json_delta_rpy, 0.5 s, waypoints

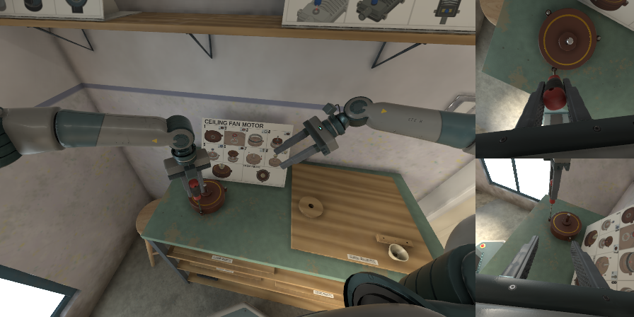R 511 -298 1150, 13 77 -62, 99 -17 0, 60. L 540 7 1045, 0 0 -100, 13 -99 0, 33. Base. Camera 133 -27 1584, 68 -21 -70, -29 -96 0

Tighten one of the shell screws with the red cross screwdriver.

{"right": {"position": {"x": 0.4, "y": -0.5, "z": -0.2}, "rotation": {"roll": -0.1, "pitch": 0.0, "yaw": -0.1}}, "left": {"position": {"x": -1.9, "y": -0.2, "z": 0.5}, "rotation": {"roll": 0.0, "pitch": 0.1, "yaw": -53.7}, "grip": 0.18}, "base": {"forward": -0.4, "left": 0.3, "turn_left": 0.0}}
